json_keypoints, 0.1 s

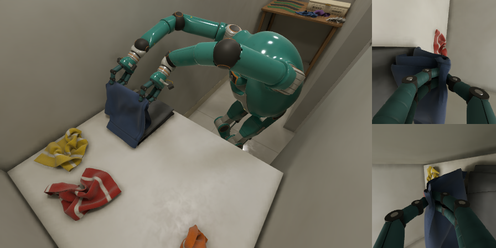R 787 -100 980, 73 49 -48, -39 -28 -88, 4, tips 0 -17 145, 12 3 146, -12 4 146. L 672 64 974, 72 49 -49, 41 27 87, 3, tips 0 25 144, 12 5 144, -12 5 144. Base. Camera 692 661 1490, -23 -61 -76, -94 33 2
{"right": {"points": [699.5, -158.5, 1037.4, 791.6, -96.6, 990.3, 782.5, -103.2, 969.6], "thumb": [0.0, -17.4, 144.8], "index": [11.5, 2.6, 146.4], "middle": [-11.5, 4.0, 145.8]}, "left": {"points": [585.3, 5.1, 1033.2, 676.6, 66.8, 984.3, 667.4, 60.6, 964.6], "thumb": [0.0, 24.8, 144.2], "index": [11.5, 5.2, 144.0], "middle": [-11.5, 5.0, 144.3]}, "base": [0.0, 0.0, 0.000]}

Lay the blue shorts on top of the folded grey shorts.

{"right": {"points": [690.2, -164.7, 1028.5, 779.6, -104.4, 975.1, 771.1, -110.3, 958.0], "thumb": [0.0, 9.7, 130.4], "index": [11.5, -18.7, 134.7], "middle": [-11.5, -15.1, 135.5]}, "left": {"points": [575.6, -1.2, 1024.6, 664.7, 59.2, 970.7, 656.1, 53.4, 953.6], "thumb": [0.0, -0.3, 133.6], "index": [11.5, 20.6, 134.4], "middle": [-11.5, 20.3, 133.9]}}
